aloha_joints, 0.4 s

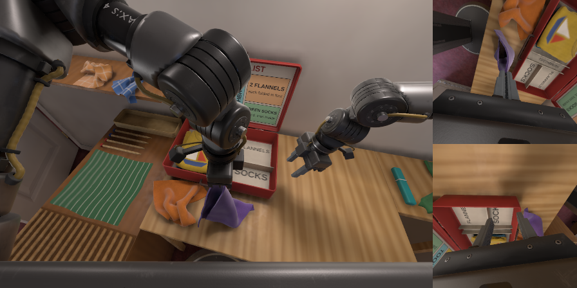R joints 101 52 -114 126 -60 1 71, 425 -262 181, 2 26 -97, -100 -1 -2, 50. L joints 115 -3 -93 127 -69 15 127, 320 -15 295, 0 -5 -100, 100 -9 1, 2. Torso joints 748. Base. Head 0 52. Camera 125 0 687, 62 0 -79, 0 -100 0
[2.006, -0.049, -1.630, 2.216, -1.202, 0.259, 2.225, 0.02, 1.771, 0.903, -1.983, 2.201, -1.039, 0.011, 1.247, 0.45, 0.748, 0.000, 0.000, 0.000, 0.002, 0.906]

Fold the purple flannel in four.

[2.081, 0.020, -1.568, 2.197, -1.186, 0.356, 2.228, 0.03, 1.773, 0.902, -1.983, 2.202, -1.040, 0.012, 1.249, 0.45, 0.747, 0.000, 0.000, 0.000, 0.002, 0.906]
